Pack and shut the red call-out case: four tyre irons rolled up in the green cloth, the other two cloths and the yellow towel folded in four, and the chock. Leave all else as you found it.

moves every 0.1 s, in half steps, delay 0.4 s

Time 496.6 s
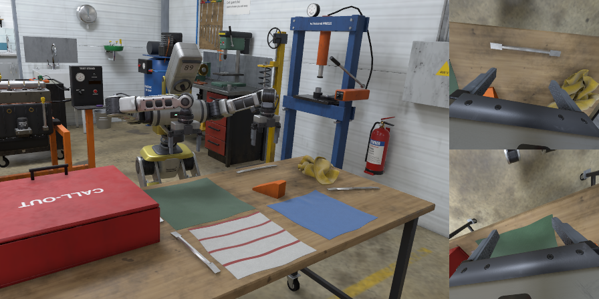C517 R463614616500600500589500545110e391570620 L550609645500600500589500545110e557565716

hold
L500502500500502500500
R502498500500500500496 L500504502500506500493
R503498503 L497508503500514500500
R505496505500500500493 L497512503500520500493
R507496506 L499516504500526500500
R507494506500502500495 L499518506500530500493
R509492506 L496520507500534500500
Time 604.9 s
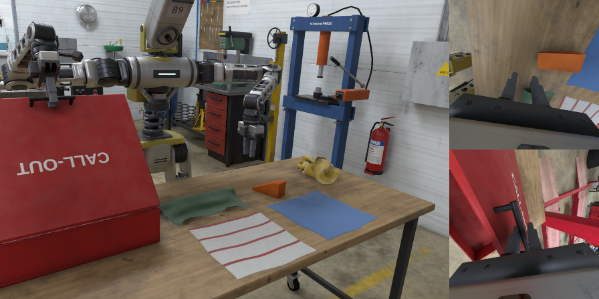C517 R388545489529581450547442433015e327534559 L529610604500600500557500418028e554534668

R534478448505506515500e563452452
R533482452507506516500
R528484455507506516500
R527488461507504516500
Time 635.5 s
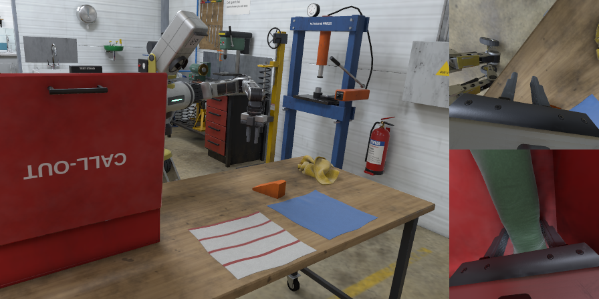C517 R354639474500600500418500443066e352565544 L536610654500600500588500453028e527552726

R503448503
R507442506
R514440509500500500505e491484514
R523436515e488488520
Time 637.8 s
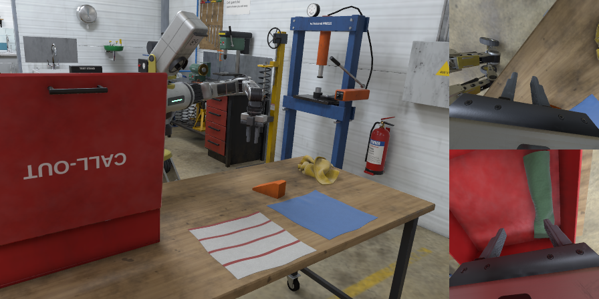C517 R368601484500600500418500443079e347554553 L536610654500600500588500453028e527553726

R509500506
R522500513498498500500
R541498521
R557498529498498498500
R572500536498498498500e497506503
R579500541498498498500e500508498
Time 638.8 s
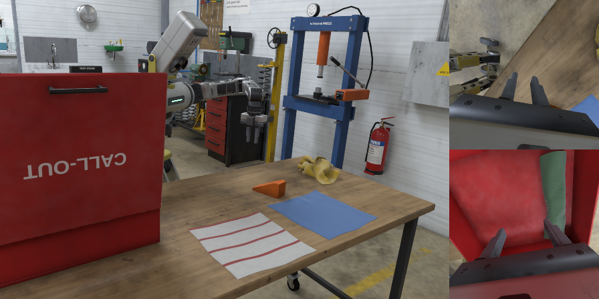C517 R383600492501600498419500442079e346555554 L536610654500600500588500453028e527553726

R583500544497498497500
R583500542497498497500e524508464
R583500542498498498500
R581498542498498498500
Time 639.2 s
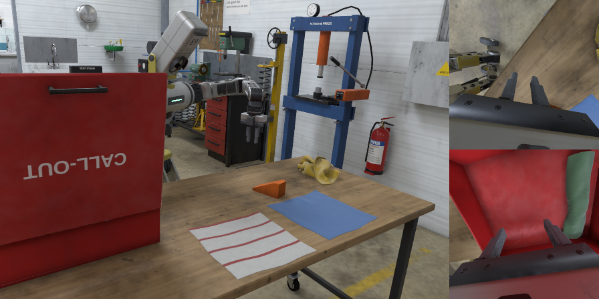C517 R399600500503600497420500441079e347555552 L536610654500600500588500453028e527552726

R581498542499498496500
R583500542499498496500
R583500542498498498500
R583500542498496498500
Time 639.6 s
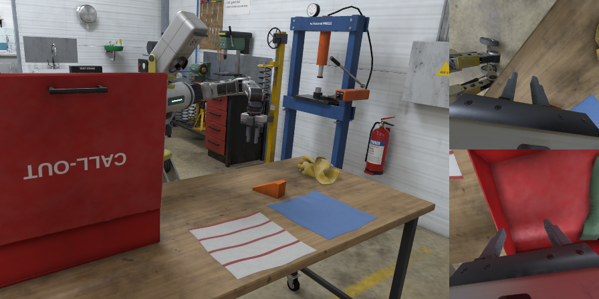C517 R419600511504600494421500439079e353556543 L536610654500600500588500453028e527553726

R583500542497496497500
R583500544497498497500
R583500544
R581504544498498498500
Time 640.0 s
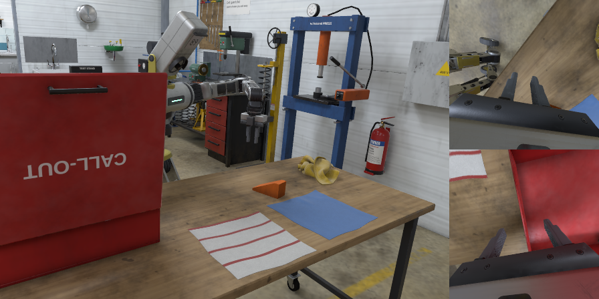C517 R435600519506600493421500438079e361556534 L536610654500600500588500453028e527553726

R581506542497496495500
R581506544e598514470
R583508544498496498500
R583508544497496497500
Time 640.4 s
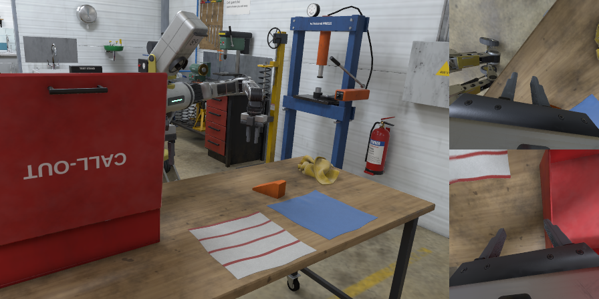C517 R455600530508599491423500437079e385562519 L536610654500600500588500453028e527553726

R580512546497496495500
R578514545497494495503
R578514545497494495500
R580514546497494497500
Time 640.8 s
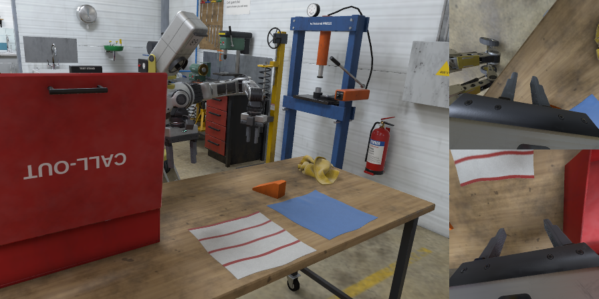C517 R471601538510599489424501435079e402564515 L536610654500600500588500453028e527553726

R580514546497496497500
R580514546497496495500
R578514545497494495500
R578514545497494495500
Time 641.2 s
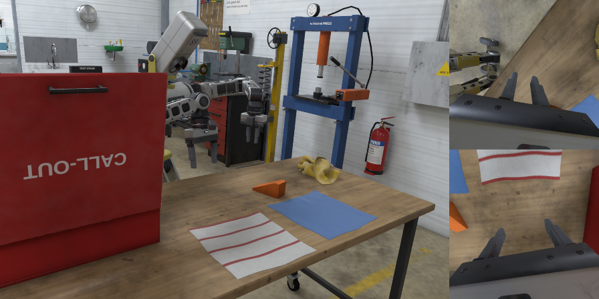C517 R491604549513598487427501432082e429568517 L536610654500600500588500453028e527553726

R580514546495494495500
R580514546
R578514547497496495500
R578514545497494495503
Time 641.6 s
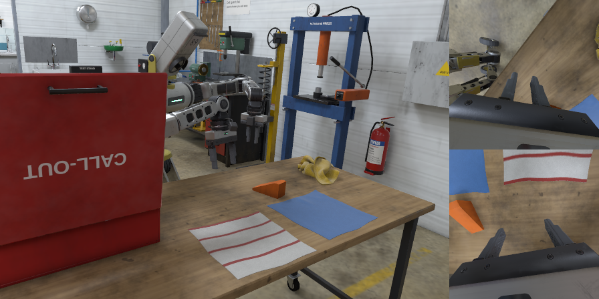C517 R508608559516598485430501429082e447570524 L536610654500600500588500453028e527553726

R580514546497494495500
R580514546497494495500
R578518545495494495500
R575520540
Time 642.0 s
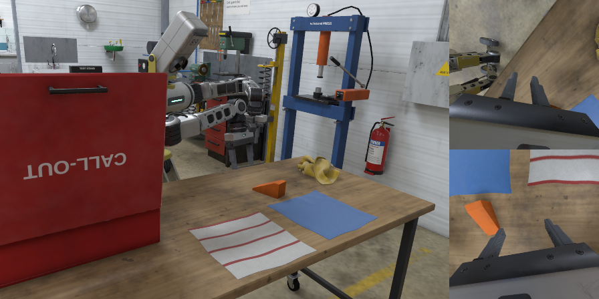C517 R525611569519597483432500427083e462571535 L536610654500600500588500453028e527553726

R561528531497496497500
R544538522
R528548512
R520552504
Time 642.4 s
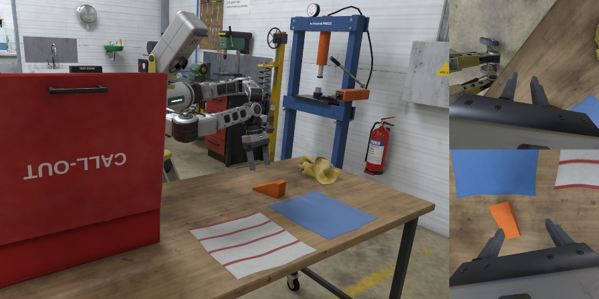C517 R543615579522596481435500424085e474570549 L536610654500600500588500453028e527553726

R512552501500500498500
R508554500
R507554497
R507552497
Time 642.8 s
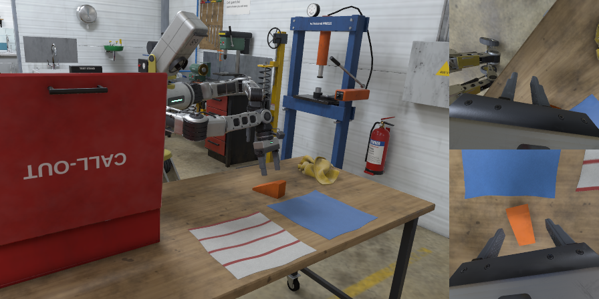C517 R551622583523595480436499423085e477573556 L536610654500600500588500453028e527553726

R506542499
R504530499
R502516500
hold
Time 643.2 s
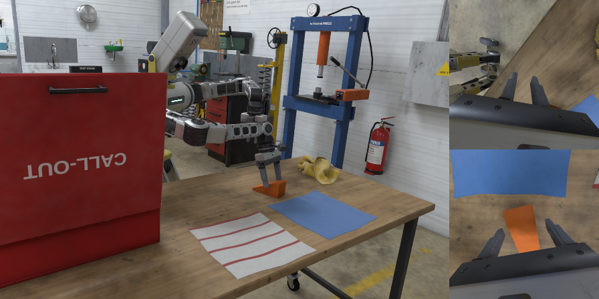C517 R553635583523595480436499423085e478579559 L536610654500600500588500453028e527553726

hold
hold
R500500498500500500493
hold
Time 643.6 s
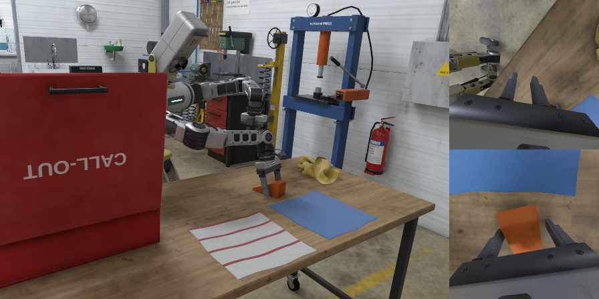C517 R554641583524595480436500423085e478581561 L536610654500600500588500453028e527553726

R500500500500500500493
hold
R500498500500500500493
hold
R500500500500500500493
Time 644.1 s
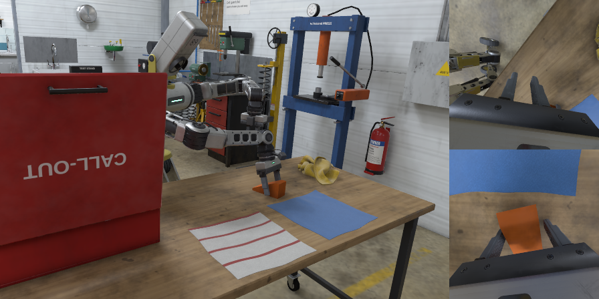C517 R554641583524595480436500423078e478581561 L536610654500600500588500453028e527553726

hold
R500500500500500500493
R500500500
R500500500500500500493
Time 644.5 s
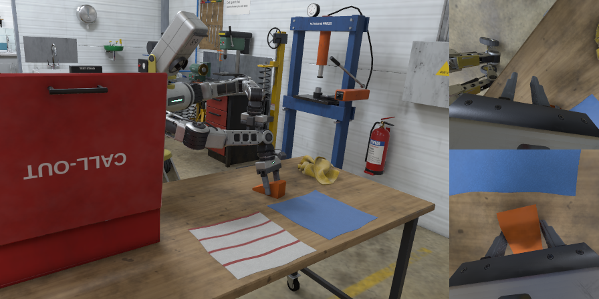C517 R554640583524595480436500423057e478581561 L536610654500600500588500453028e527553726

hold
hold
hold
R498488502500500500493
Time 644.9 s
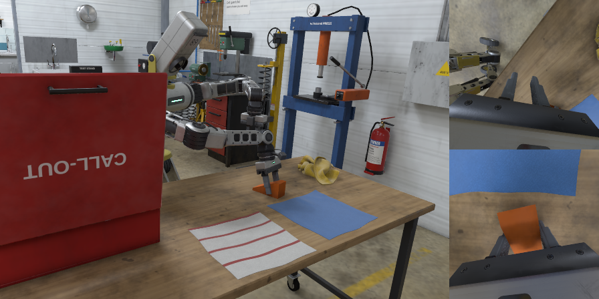C517 R554641583524595480436500423052e478581561 L536610654500600500588500453028e527553726

R494474501500500500504
R489448502
R483428503
R476416499
R467414493
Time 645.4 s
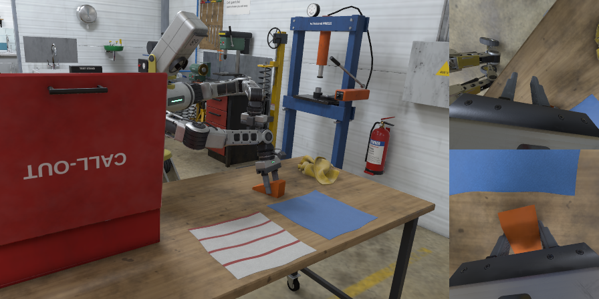C517 R554638583524595480436500423050e477580559 L536610654500600500588500453028e527553726

R456420485
R444430476500502500500
R432446463500504500500
R424462455500504502500
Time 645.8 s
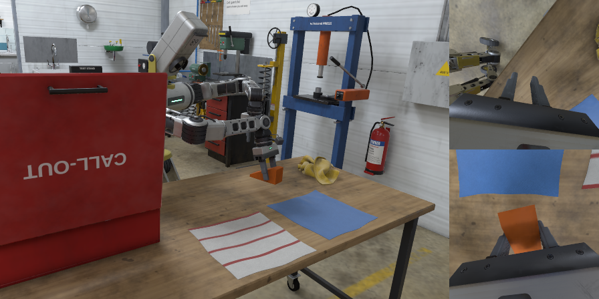C517 R550624583524595480436500423050e477575555 L536610654500600500588500453028e527553726

R421478448500504502500
R421486447500504502500
R419492446502504502500
R419492446502506500500
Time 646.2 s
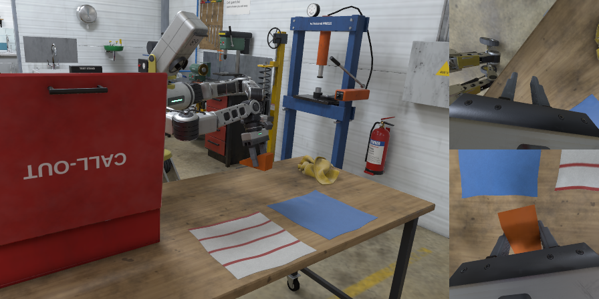C517 R537610577524595480435500424050e470569544 L536610654500600500588500453028e527553726

R420492444500506500500
R420492444
R419492446500504502500
R419492446
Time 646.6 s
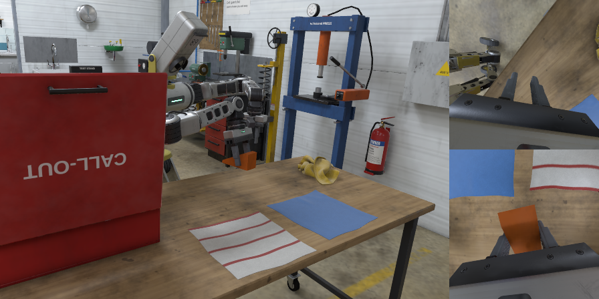C517 R517607564523595479432500426050e453569527 L536610654500600500588500453028e527553726

R419492446500504500500
R419492446500506500500
R419490446500506502500
R421490447500504502500
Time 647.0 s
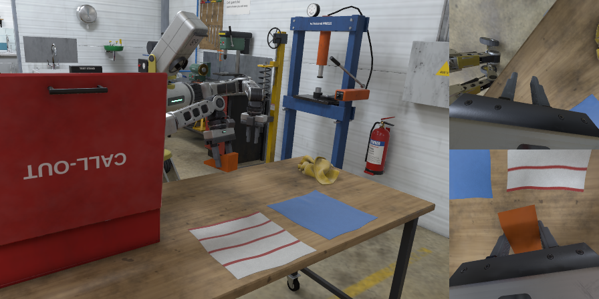C517 R500605552522595478431500428050e434569518 L536610654500600500588500453028e527553726

R421490447500504500500
R421492447500504500500
R422492445500504502500
R422492443500504502500
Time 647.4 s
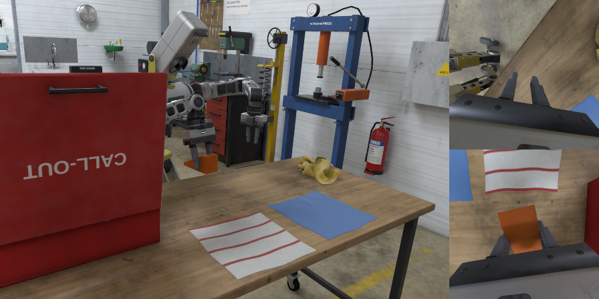C517 R485604542522595477428500430050e417567515 L536610654500600500588500453028e527553726

R424492443500504500500
R425494441500504500500
R425496439500504500500
R425496439500506500500e421486553
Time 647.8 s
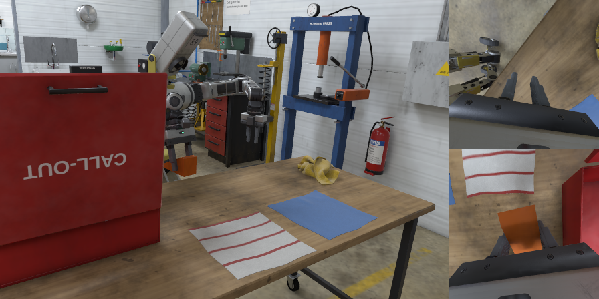C517 R465602528521595477426500433050e387563519 L536610654500600500588500453028e527553726

R427498438e434492551
R430498436500504500500e443492549
R430500434500504502500e454490543
R430500434e463492539
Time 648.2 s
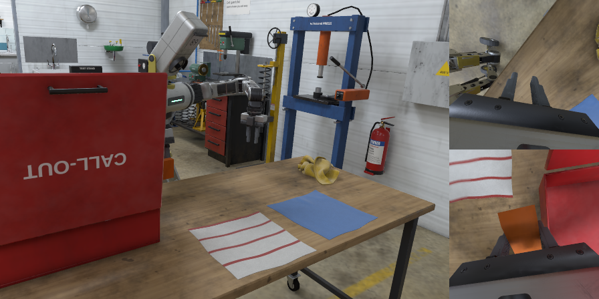C517 R449601515520595476424500435050e366558530 L536610654500600500588500453028e527553726

R430500434500504500500e470494535
R432502434500504500500e476500528
R433502433498504500500
R433502433
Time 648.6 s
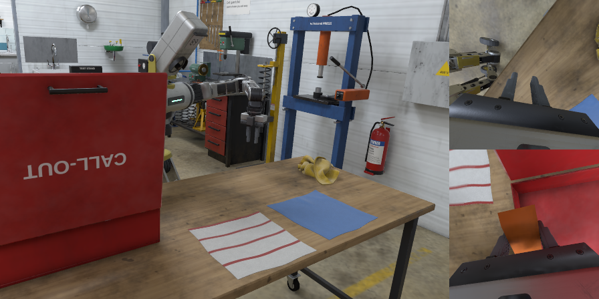C517 R434602501519595476422500437050e356556539 L536610654500600500588500453028e527553726

R433502433500504502500
R433502433500504502500
R433502433500504500500e500510498
R432504434498504500500
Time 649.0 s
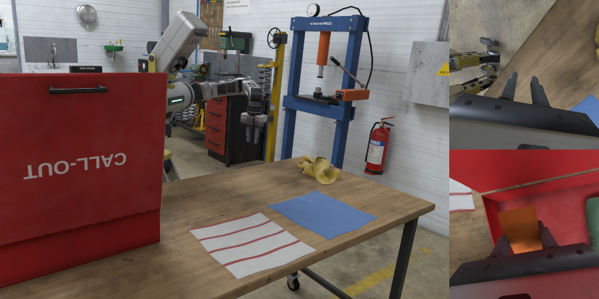C517 R419602486519595475421500439050e352556544 L536610654500600500588500453028e527553726

R438514436498504500500
R445526441500504502500
R459540454
R474550468
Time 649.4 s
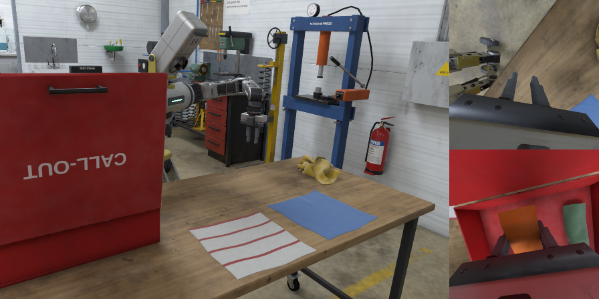C517 R404603471518595475419500441050e352557544 L536610654500600500588500453028e527553726

R486558481
R493564486
R496566489e508516490
R498564491
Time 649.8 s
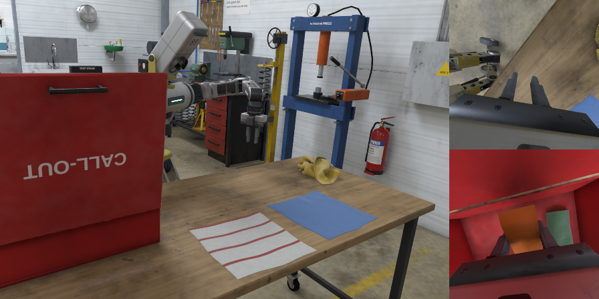C517 R394612461517595475418500443050e355557540 L536610654500600500588500453028e527553726

R499554494
R498544498
R500534498
R500528500
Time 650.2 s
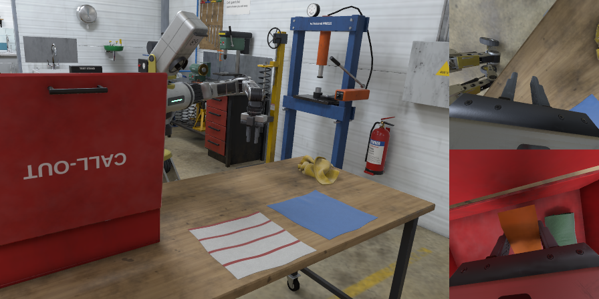C517 R393626458517595475418500443050e357560538 L536610654500600500588500453028e527553726

R500524502
R500518502
R500510500
hold
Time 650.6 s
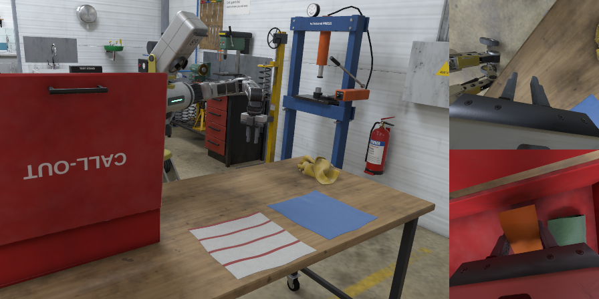C517 R393635457517595474418499443050e359561536 L536610654500600500588500453028e527553726

hold
hold
hold
R500502500
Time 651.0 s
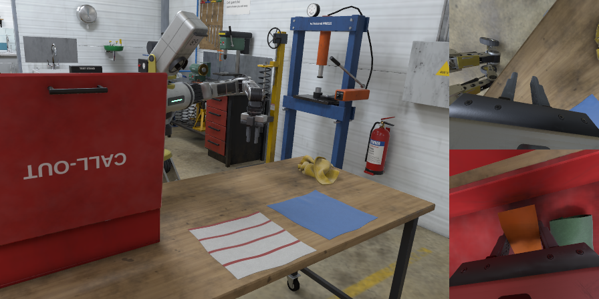C517 R393638457517595474418499443050e360561535 L536610654500600500588500453028e527553726

R500506500
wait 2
R500504500500500500512
hold
R500504500
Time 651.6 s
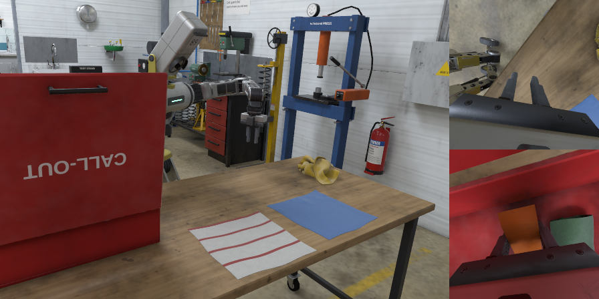C517 R393639457517595474418500443050e360561535 L536610654500600500588500453028e527553726

hold
hold
hold
R497488503
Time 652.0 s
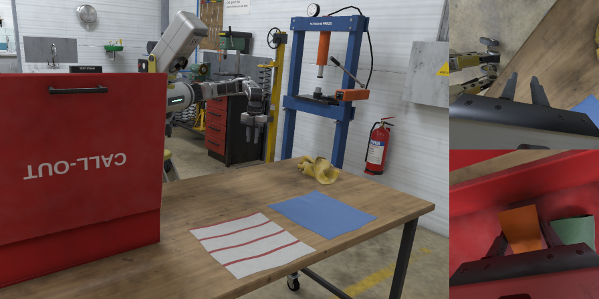C517 R393639458518595475418500443062e360561535 L536610654500600500588500453028e527553726

R494474507
R491454512
R488436518e474494527
R487420522e470494535
R487412524
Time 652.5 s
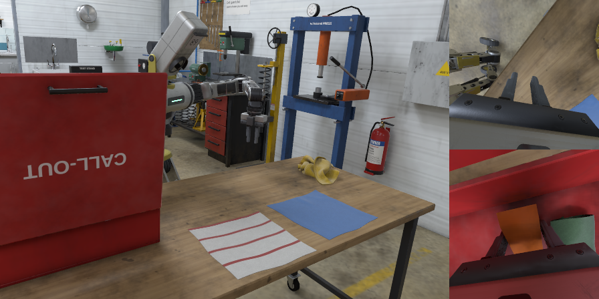C517 R393637458517595474418500443062e359561536 L536610654500600500588500453028e527553726

R494412529
R505418536500498500500
R516436538502488502500
R528454541505478507500
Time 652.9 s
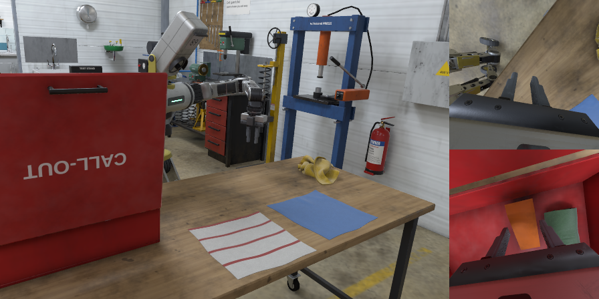C517 R390622462517595474418499443062e353558543 L536610654500600500588500453028e527553726

R538470541504472509500
R545480540504468511500e503502495
R552488542504466511500
R558494543504466511500
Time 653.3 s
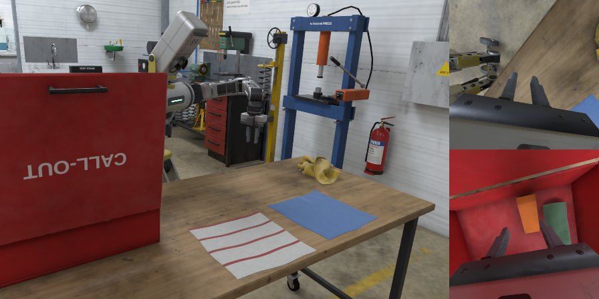C517 R392606470517595476421498438062e350554548 L536610654500600500588500453028e527553726

R559498547506466511500
R562496546506466509500
R562496544506466509500
R562498544504466511500
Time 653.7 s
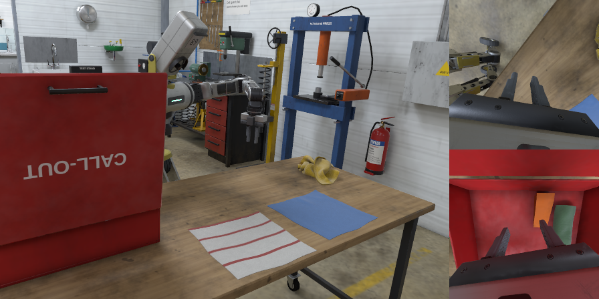C517 R401602478515597481436495423062e351554547 L536610654500600500588500453028e527552726

R561498542504466511500
R561498540504468511500
R563498538504466509500e537518461
R565498538503466505497
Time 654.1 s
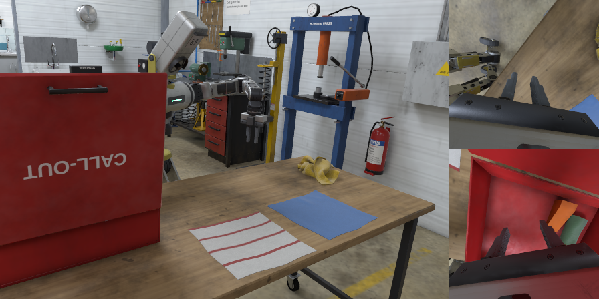C517 R416601489510599489462493408062e356553540 L536610654500600500588500453028e527553726

R566498536503466503500
R566498535503464505500
R569500533501464504500
R569500533502466502496
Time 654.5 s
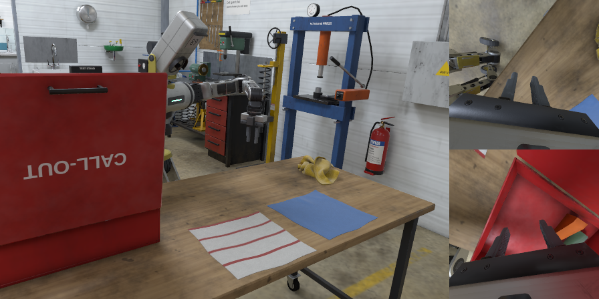C517 R428601497505600493484493402062e361555534 L536610654500600500588500453028e527553726

R569500533503466503500
R569500531503464503500
R569500529503464503500
R569500529502466502497
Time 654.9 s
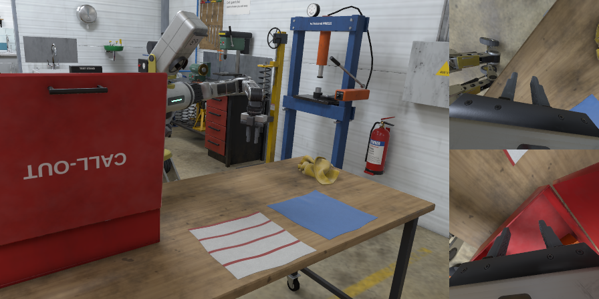C517 R444601505503600496514495401055e375559524 L536610654500600500588500453028e527553726

R564500528502468502500
R554500524502472502500
R539500518502480502500
R526500512500488500500
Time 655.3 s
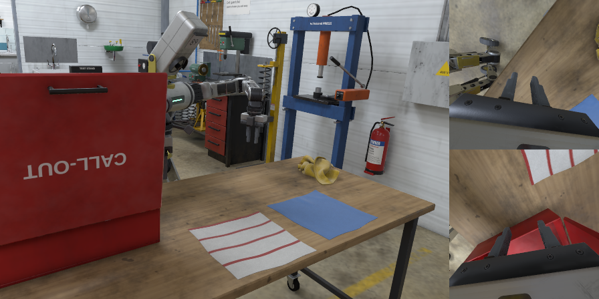C517 R459601512502600499539498408052e390563517 L536610654500600500588500453028e527553726

R513500505500494500500
hold
hold
hold
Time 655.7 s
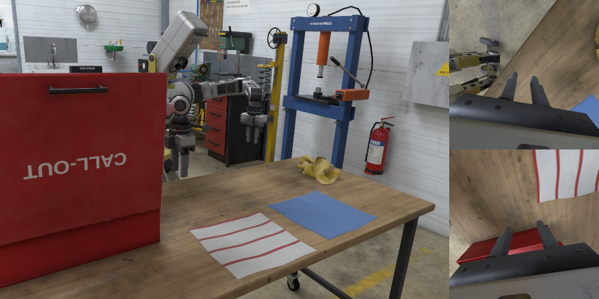C517 R470601517500600500556500417052e401566515 L536610654500600500588500453028e527553726

R500500500
R502500500 B500500498
R504500501500498500500 L500500498 B500500496
R504500501 L501500494500502500500 B500500495
R506500501 L499500494 B500500493
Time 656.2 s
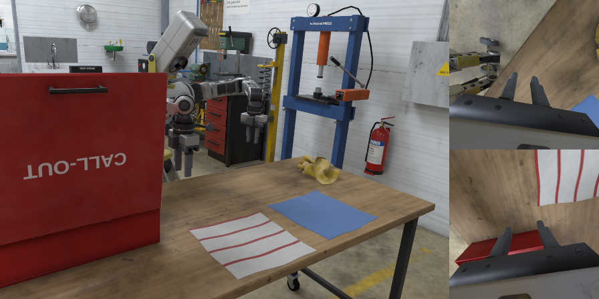C517 R471601517500600500557500418052e402566515 L536610654500600500588500453028e527553726

R509500504500498500500 L499500494 B500500491
R513500505 L501500494500502500500 B500500489
R515500505500496500500 L501500494 B500500488
R517500506500496500500 L499500494 B500500486
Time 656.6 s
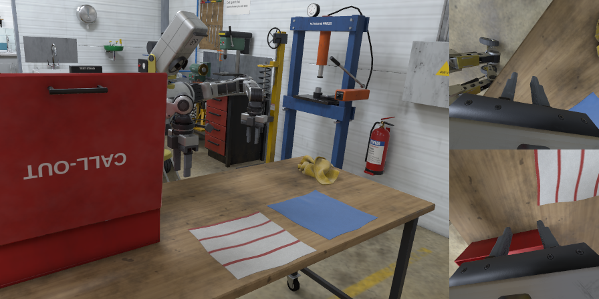C517 R470601517500600500557500418052e401566515 L536610652500600500587500451028e528552724

R521500508500494500500 L499500494500502500500 B500500485
R525500507500494500500 L501500494 B500500484
R527500508500494500500 L501500496 B500500482
R529500510500494500500 L499500496 B500500481
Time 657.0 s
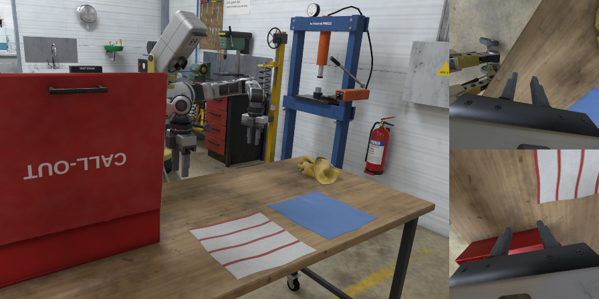C517 R469601516500600500556500417052e400566516 L537610647500600500585500447028e531552720

R530502511500494500500 L499500494500502500500 B500500480
R532502511500492500500 B500500479
R534500511500492500500 L501500496 B500500478
R536498512500492500500 B500500477
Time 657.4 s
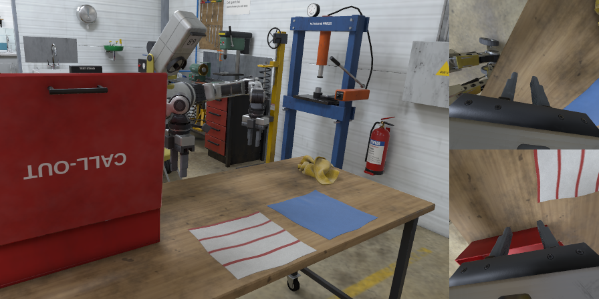C517 R467601516500600500555500417052e399567517 L537610640500600500581500442028e536552712

R538500512500492500500 L498500498 B500500476
R540500513500492498500e533496499 L498500498 B500500476
R542500515500490498500 L498500498500502500500 B500500476
R542500515500490500500 B500500476
